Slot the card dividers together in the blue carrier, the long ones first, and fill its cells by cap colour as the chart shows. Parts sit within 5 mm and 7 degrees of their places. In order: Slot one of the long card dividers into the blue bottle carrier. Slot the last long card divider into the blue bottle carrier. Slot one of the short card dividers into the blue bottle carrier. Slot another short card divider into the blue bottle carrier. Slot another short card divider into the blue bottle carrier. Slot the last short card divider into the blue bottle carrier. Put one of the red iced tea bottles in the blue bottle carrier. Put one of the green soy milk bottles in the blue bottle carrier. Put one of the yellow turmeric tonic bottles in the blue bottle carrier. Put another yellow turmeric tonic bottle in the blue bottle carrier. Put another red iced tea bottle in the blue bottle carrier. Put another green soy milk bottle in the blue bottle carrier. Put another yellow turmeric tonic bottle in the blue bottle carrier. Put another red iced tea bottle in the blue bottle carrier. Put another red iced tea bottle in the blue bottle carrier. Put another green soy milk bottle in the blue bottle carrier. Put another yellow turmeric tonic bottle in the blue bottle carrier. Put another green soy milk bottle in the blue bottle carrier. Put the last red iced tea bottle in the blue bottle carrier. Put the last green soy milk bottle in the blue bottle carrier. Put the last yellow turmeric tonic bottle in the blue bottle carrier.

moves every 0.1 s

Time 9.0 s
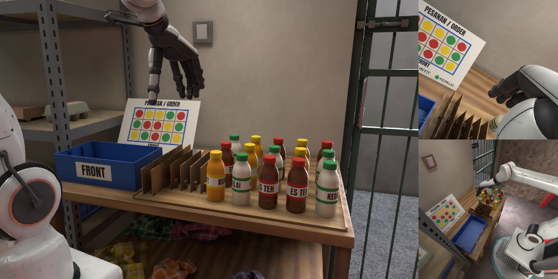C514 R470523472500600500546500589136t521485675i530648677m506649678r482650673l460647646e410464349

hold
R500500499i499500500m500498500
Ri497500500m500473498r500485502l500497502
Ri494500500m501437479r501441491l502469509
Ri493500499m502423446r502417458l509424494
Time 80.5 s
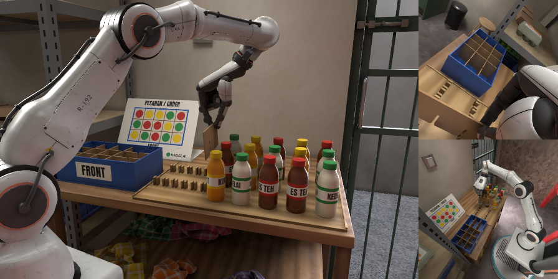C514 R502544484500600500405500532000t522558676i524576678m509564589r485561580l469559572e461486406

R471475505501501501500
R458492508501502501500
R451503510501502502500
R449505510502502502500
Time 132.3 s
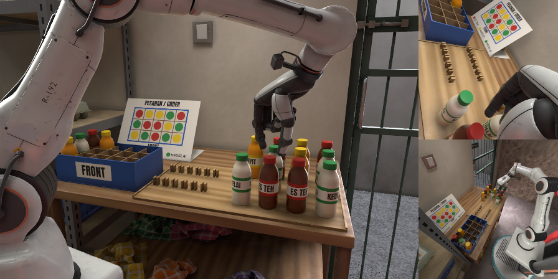C514 R537550433500600500455500590030t521530677i522603678m509562605r486557594l470556584e458473376

R499500500500500500500
R499503499t501505500i500494500
R499510499
R498515499t500505500i499494500
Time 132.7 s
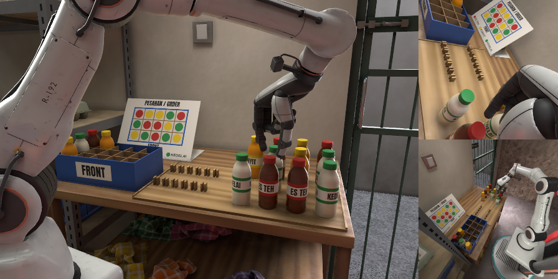C514 R537553432500600499455501590025t522534676i522599678m509562605r486557594l470556584e458473376

R498516500t500504500i500494500
R499512500t500503500i500494500
Rt500504500i500493500
Rt500504500i500494500
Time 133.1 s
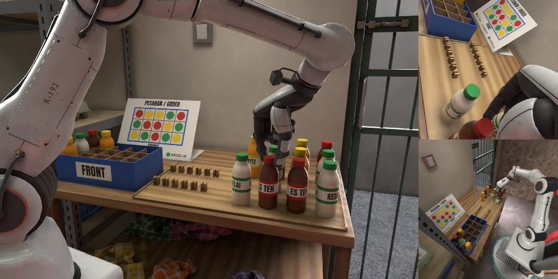C514 R537558433500600499455500590017t522538677i522593679m509562605r486557594l470556584e459474376

Rt500504500i500499499
Rt500504500
Rt500504499i501492498r500500499
Rt501511497i502483496m500500496r500500496l500500497
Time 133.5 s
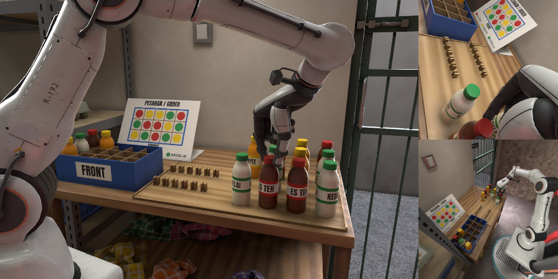C514 R537558432500600499455501590013t522542677i522591678m509562605r486557594l470556584e459473376

R498499500t501518494i503476493l501500496
Rt502522494i503477493m500500495r500500496
R498499500m500500495r500500496l501501496
Rr500500496
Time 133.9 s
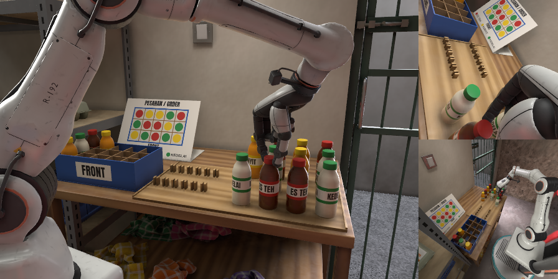C514 R537558433500600500455501590012t522541676i522587678m509562599r486557589l470556580e459473376

Rt502522493m500500496r500501496l500501497
R499498499m500500496r499501496l500501497
R499491499
R498481500m500500496r499501496l500501497
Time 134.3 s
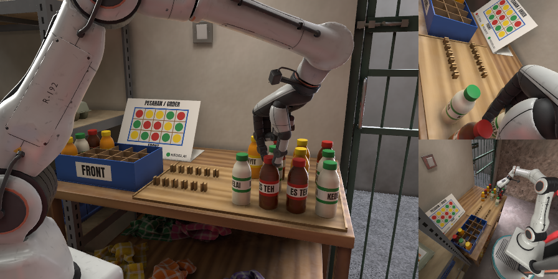C514 R537557432500600499455500590012t522541676i522587678m509562595r486558584l470558576e458473376

R497465501m500500496l500501497
R495452502
R494446502m500501497r500502498l500501498
R493447502
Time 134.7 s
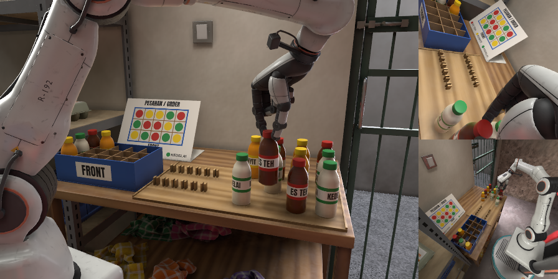C514 R535538433501600500456501590012t522541676i522587678m509563590r486559581l469559573e455471376

R490447504
R485449507r500502499
R472464513
R460481518
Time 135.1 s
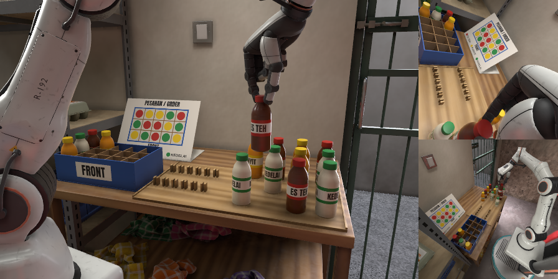C514 R528519437501600500456501590013t522541676i522587678m509563589r486561579l469559572e451469376

R452493522
R451500522
R450503523
R450503523
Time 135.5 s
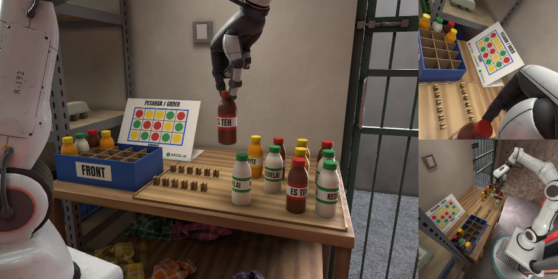C514 R507518447501600499456501590013t522541676i522587678m509563589r486561579l469559572e435464373

R451503522
R451503522
R451503522
R451503523
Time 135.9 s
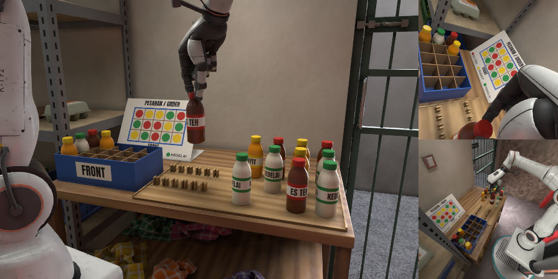C514 R486520457501600498456502590013t522541676i522587678m509563589r486561579l469559572e423463368

R452503522
R451503522
R451502523
R451502523
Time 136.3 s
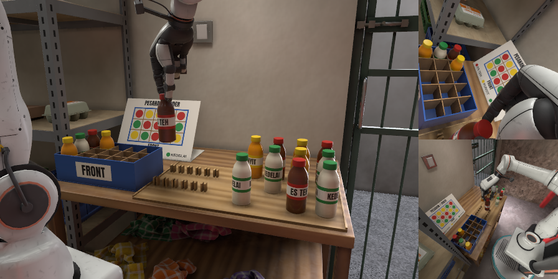C514 R465522467501600498456502590013t522541676i522587678m509563589r486561579l469559572e417462363

R451503522
R452503522
R453503523
R453502523
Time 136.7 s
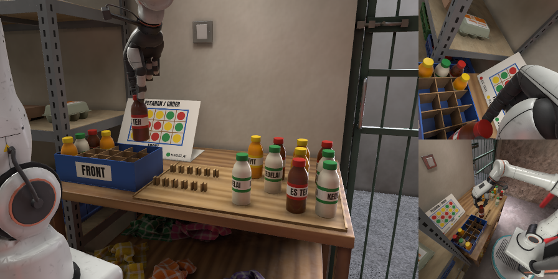C514 R444523478501600498456502590013t522541676i522587678m509563589r486561579l469559572e415462359

R452503522
R451503522
R452503523
R452503523
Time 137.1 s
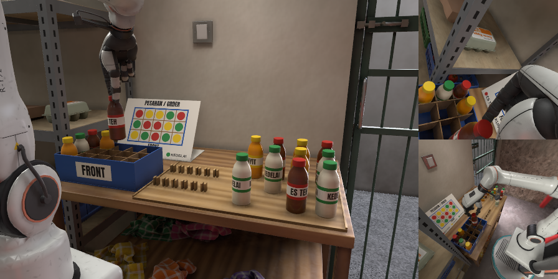C514 R423525488501600498456502590013t522541676i522587678m509563589r486561579l469559572e417462361

R454503522
R457503521
R467502516
R480502510
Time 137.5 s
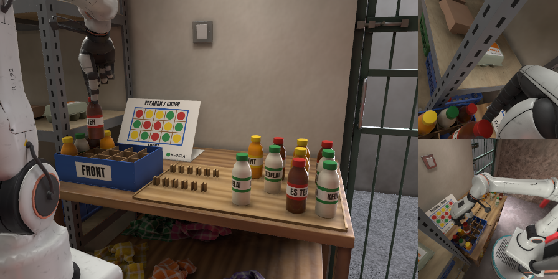C514 R404527497501600498455502590013t522541676i522587678m509563589r486561579l469559572e418462367

R491500505502500501500
hold
hold
hold
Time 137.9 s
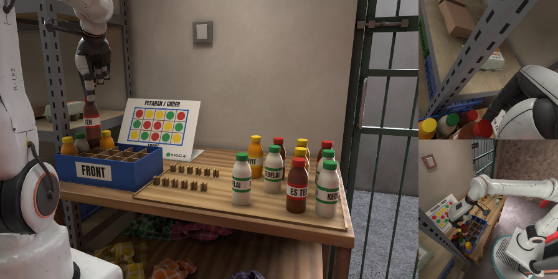C514 R402527498501600500455501589013t522541676i522587678m509563589r486561579l469559572e418462367

R501499499
hold
R502499499
R503499499
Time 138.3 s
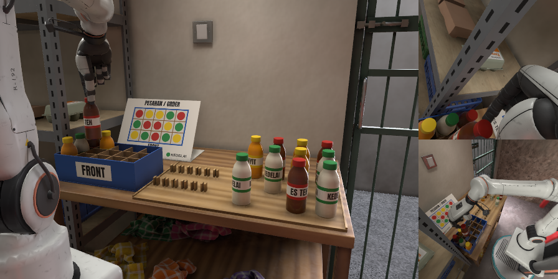C514 R402527498501600500455500590013t522541676i522587678m509563589r486561579l469559572e418462367

hold
hold
hold
R500505500
R500513500500500501500
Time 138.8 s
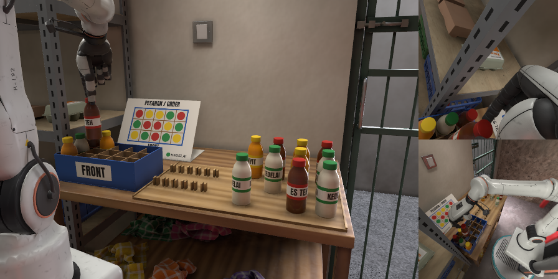C514 R402528498501600500455500590013t522541676i522587678m509563589r486561579l469559572e418462367

R500521500
R501524500500500501500
R501527500
R501528499
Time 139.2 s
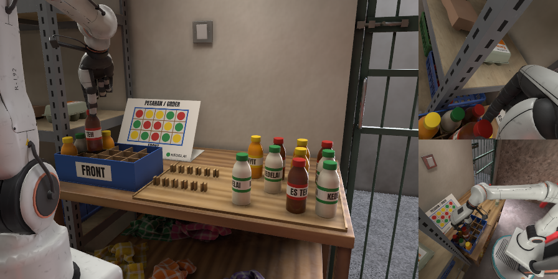C514 R402539499499600500455500589013t522541676i522587678m509563589r486561579l469559572e418462369

R500530499
R500531499
R501530499
R501525499
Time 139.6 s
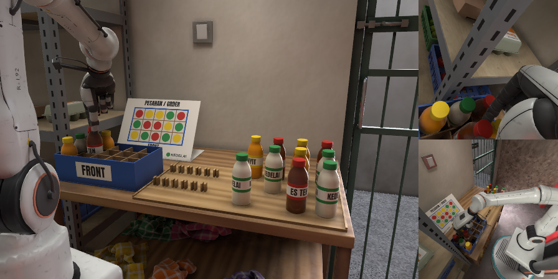C514 R402552499499600499455500589013t522541676i522587678m509563589r486561579l469559572e418463372

R501518499
R500511498
R500503499
hold
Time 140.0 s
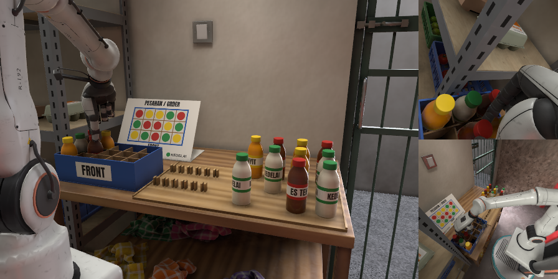C514 R402559499499600500455500589012t522541676i522587678m509563589r486561579l469559572e418463373

hold
Rt501511497i502489497
Rt500501500i500499500
R501499499t500499500i500501500
R501497499t500499500i500502500
R501491499t500499500i499502500
R504484497t500498500i499502500
